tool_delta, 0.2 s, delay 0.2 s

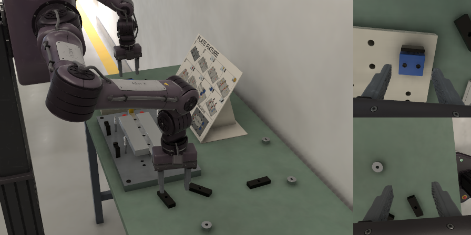R -6 796 997, -1 100 0, -98 -1 -18, 57. L -205 861 1857, 0 100 0, 94 0 33, 60. Base. Camera 963, 0 50 86, 100 0 0

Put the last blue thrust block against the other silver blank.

R501500500500500500500 L499500504500500500500 B500500500
